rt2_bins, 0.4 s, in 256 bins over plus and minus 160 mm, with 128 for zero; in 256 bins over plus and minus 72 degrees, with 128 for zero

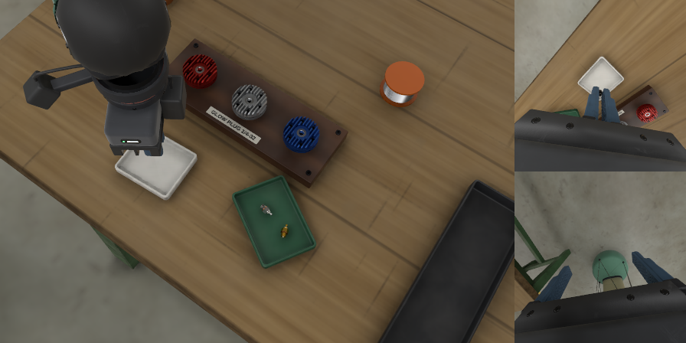R 641 3 236, 0 0 -100, 0 -100 0, 110. L 607 598 65, 0 0 -100, -64 77 0, 7. Camera 873 446 619, -25 33 -91, 76 65 3

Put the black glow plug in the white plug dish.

0 128 128 128 128 128 128 0 127 126 118 128 128 125 255
